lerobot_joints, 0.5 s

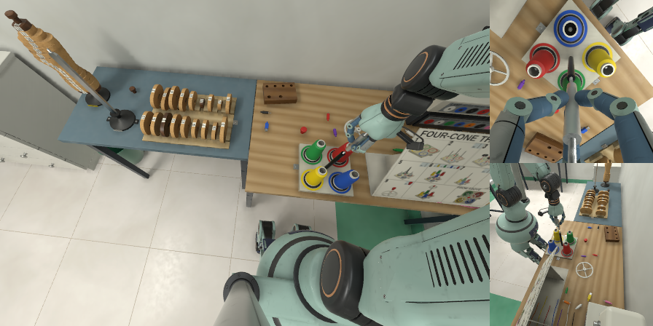R joints 14 1 127 3 44 -121, 323 -85 247, -1 0 -100, -25 97 0, 9, tips 0 -12 146, 11 7 146, -11 7 146. Torso joints 267. Base. Camera 29 216 740, 36 4 -93, 11 -99 0
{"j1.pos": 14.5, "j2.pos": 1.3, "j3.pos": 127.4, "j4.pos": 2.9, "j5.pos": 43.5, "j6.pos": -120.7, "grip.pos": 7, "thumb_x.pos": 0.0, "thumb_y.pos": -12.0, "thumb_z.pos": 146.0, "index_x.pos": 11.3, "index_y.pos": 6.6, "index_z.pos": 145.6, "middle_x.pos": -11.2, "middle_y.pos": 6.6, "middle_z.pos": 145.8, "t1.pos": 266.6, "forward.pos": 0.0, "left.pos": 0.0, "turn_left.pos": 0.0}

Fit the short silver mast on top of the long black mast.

{"j1.pos": 14.5, "j2.pos": 3.0, "j3.pos": 128.0, "j4.pos": 3.1, "j5.pos": 41.3, "j6.pos": -120.9, "grip.pos": 0, "thumb_x.pos": 0.0, "thumb_y.pos": 0.5, "thumb_z.pos": 139.3, "index_x.pos": -3.6, "index_y.pos": -2.0, "index_z.pos": 136.4, "middle_x.pos": 4.6, "middle_y.pos": -2.6, "middle_z.pos": 136.0, "t1.pos": 266.6, "forward.pos": 0.1, "left.pos": 0.0, "turn_left.pos": 0.0}
